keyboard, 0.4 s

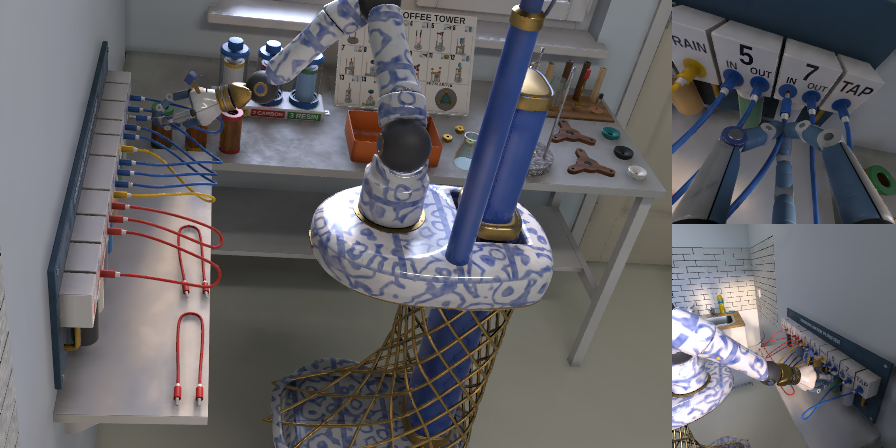R -255 1067 1764, -90 42 -8, 3 23 97, 0, tips 0 -9 145, 5 5 145, -6 3 143. Base. Camera 1253, 9 59 80, 99 -14 0

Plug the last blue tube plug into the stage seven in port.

> a6 s1 z8
